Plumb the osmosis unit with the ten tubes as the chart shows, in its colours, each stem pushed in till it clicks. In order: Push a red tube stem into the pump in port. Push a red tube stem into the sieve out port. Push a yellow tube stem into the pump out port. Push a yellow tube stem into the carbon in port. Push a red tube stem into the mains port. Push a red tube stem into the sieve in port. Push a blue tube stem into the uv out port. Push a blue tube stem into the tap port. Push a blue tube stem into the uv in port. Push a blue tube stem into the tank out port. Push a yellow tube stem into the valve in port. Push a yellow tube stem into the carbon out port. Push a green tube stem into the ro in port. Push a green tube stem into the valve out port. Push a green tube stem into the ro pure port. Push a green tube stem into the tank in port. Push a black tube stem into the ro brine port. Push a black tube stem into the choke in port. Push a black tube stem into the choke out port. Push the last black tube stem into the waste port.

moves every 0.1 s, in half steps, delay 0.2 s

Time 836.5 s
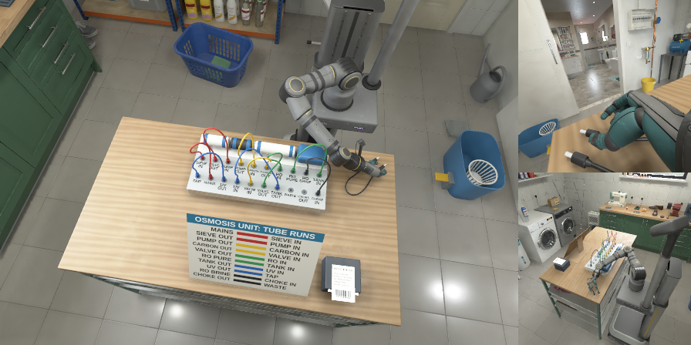C563 R632789406565559548559500420017t512518604i513560605m506536562e538739461

R505522504
R502516501
hold
hold
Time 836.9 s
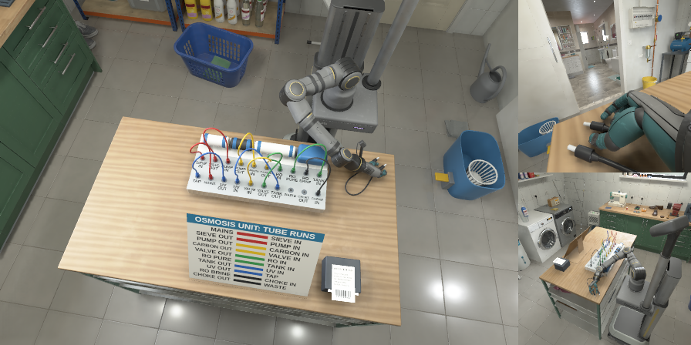C563 R634794408565559548559500420017t512518604i513560605m506536562e538741460

R500504500
Rt499505499i500497500
Rt500511498i501491499m500500498
Rt500517496i501485497m500500497
Rt501520494i502481494
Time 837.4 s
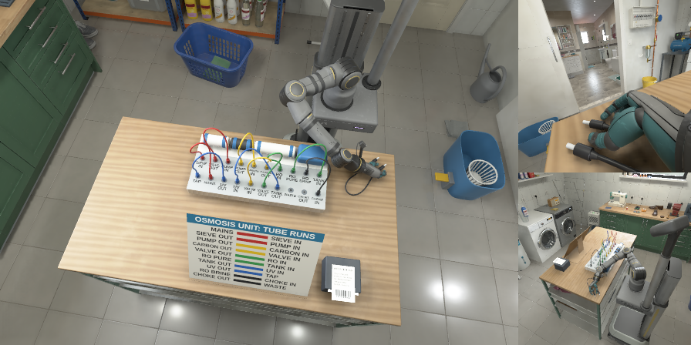C563 R634794407565559548559500420012t514522604i513558605m506536562e539741460

Rt501517494i502484494m500500497
Rt500509497i501490497m500500497
Rt500503499i501496499
Rt500504499i501495499m500500497
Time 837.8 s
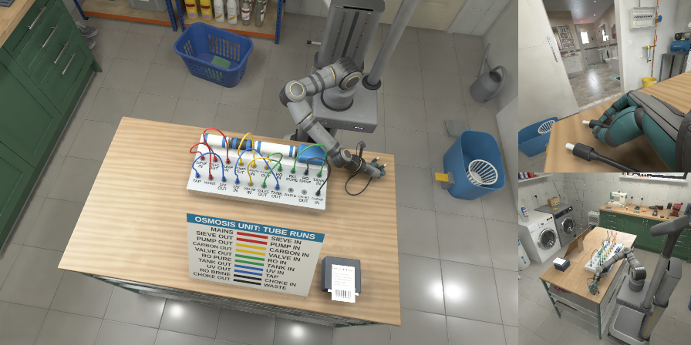C563 R634794407565559548559500420001t514530603i513551604m506536558e539741460

Rt500507498i501492498
Rt500504499i501496499m500500497
Rt500506499i501494499
Ri501494498m500501498
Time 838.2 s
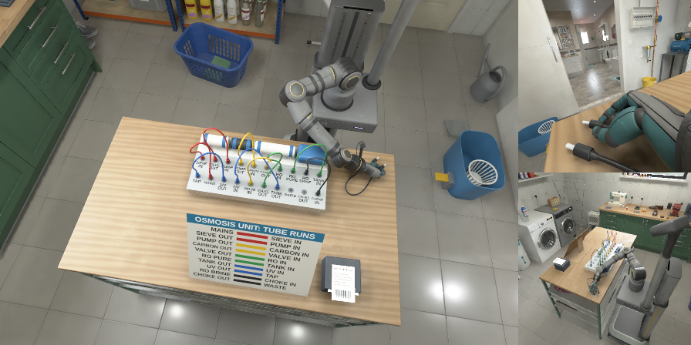C563 R634794407565559548559500420002t514529603i513551604m506536555e539741460

R502502501
R502490501505500495500t500509497i501491497
R504474501510502488500t500512496i501489496
R505450497514504481500t500510497i501491497
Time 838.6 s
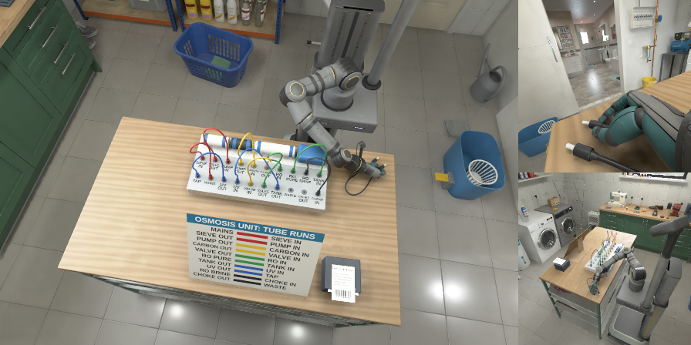C563 R634794408565558548559500420002t513529603i514551604m506537553e539741460

R504430495517506476500t501507498i501494498
R500414485518508474500
R496406478518512474500
R492400469515514475500t501508498i502492498
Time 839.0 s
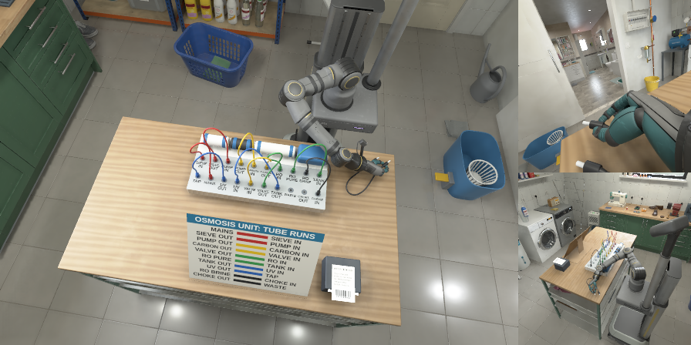C563 R635783407573545551557500418002t513529603i513551604m506537553e537742462

R491400466513516477500t501511497i502490497
R488400461510518480500t501513496i502487496
R488402461507522483500t502515494i502485494e497484512
R487400459506522487500t502516493i502483493e496478513
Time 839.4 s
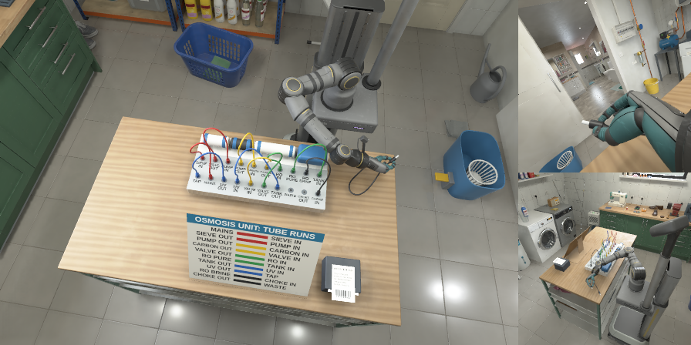C563 R634765401583530547549500413001t513530604i514551605m506537553e537740464

R486400461504522487500t502518492i503481492e499474510
R487400459504522487500e502470507
R487402459504522487500t502519492i503480491
R485402456506522487500
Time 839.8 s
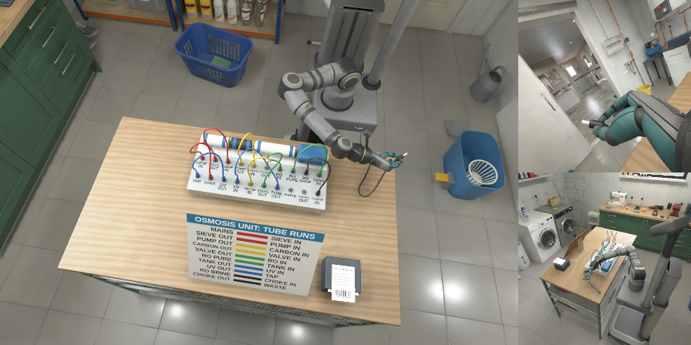C563 R632747393591522536537500407000t513531603i518550605m506537553e536735466

R483404456506522487500
R480406453504524487500t506519492i504481492
R476408452503524488500
R473408449502526494500t503513495i502487495m500501500
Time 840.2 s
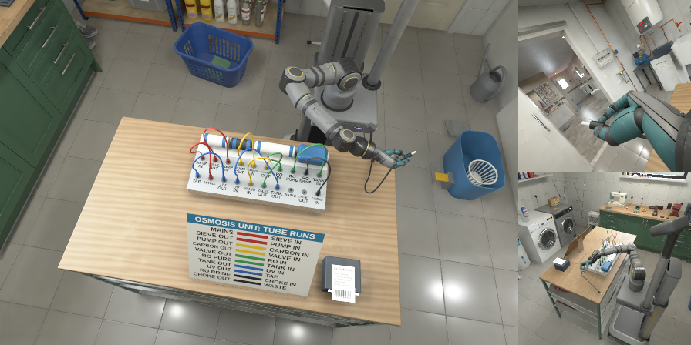C563 R629729385596514524524500403001t512531603i513550604m506537553e538728467

R470410446501526502500t501511496i502489496
R466412443500528506500t500507498i501493498
R463416442500528506500i501492498
R461418439500528506500
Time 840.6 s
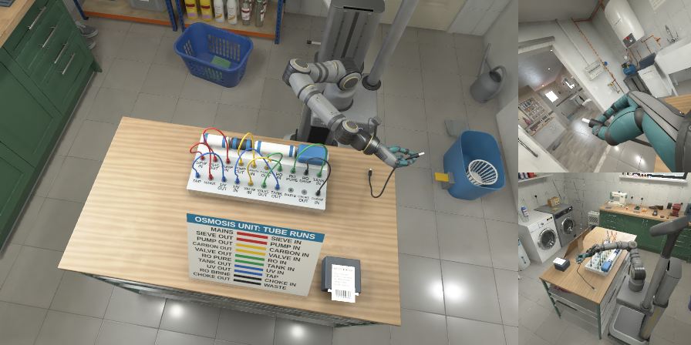C563 R624714375599514509509501400002t514530604i513551605m506538553e542717467

R461418439500528506500t501510497i502490497
R459418439500528508500t501509497
R459420439500528506500t501512496i502489496
R459420439500528506500t501514495i502486495
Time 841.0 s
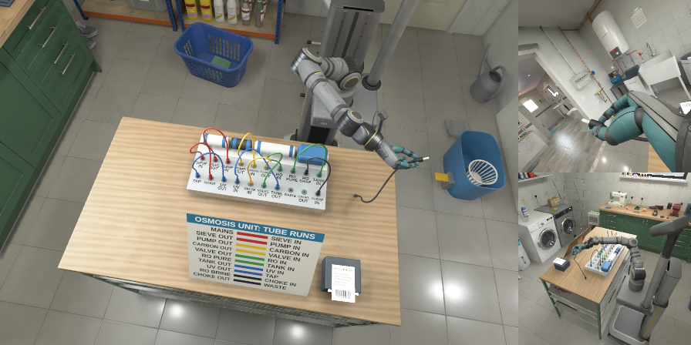C563 R617699364598518492492502400002t514530604i514551605m506538553e550706467

R461422439500528506500t501516494i502484494
R465428446500526506500t502517493i503482493
R469438454500522506500t502519491i504480491
R477454464501518504500
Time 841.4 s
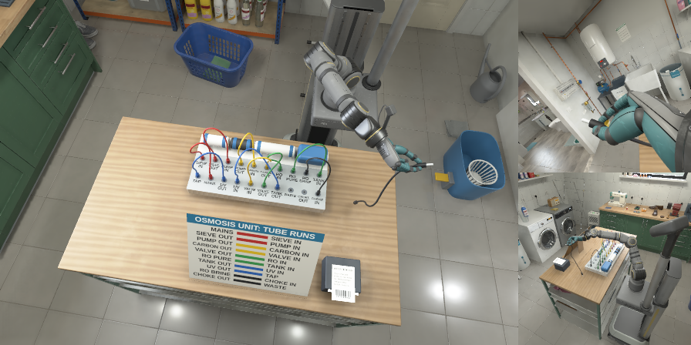C563 R611686352595522477476501403001t514530604i513550605m506538553e560698464

R483466472499514504500t501517493i502482492
R488480484t502519493i504481492
R494490492t501513496i503487495
Rt500508497i501491497
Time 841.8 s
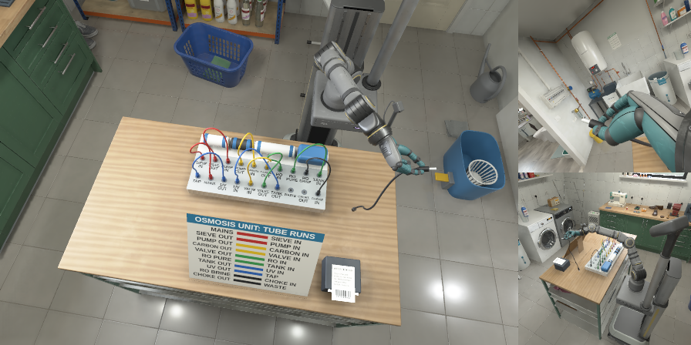C563 R607679347592524469468500405001t514531604i513550605m506538553e566696461

Rt500509497
Ri501491497
hold
hold
